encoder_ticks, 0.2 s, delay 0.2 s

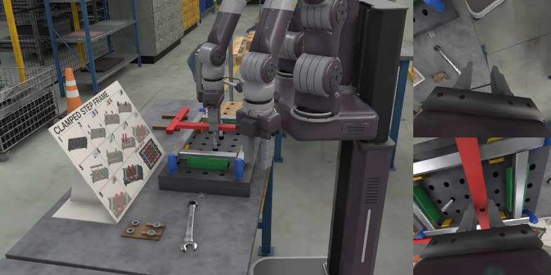R joints -38 15 33 101 0 31 50, 335 29 122, 0 0 -100, 20 98 0, 28. L joints 48 -4 29 124 0 31 0, 231 379 173, 0 -1 -100, -75 66 0, 41. Torso joints 724. Base. Camera 316 1304 643, 3 -91 -40, -100 -2 -3
1612,2216,2422,3200,2049,2404,2613,28,2597,2005,2377,3463,2051,2400,2046,41,724,0,0,2048

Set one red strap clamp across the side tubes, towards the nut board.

1610,2215,2426,3204,2043,2395,2620,18,2597,2005,2378,3463,2052,2400,2046,41,724,0,0,2048
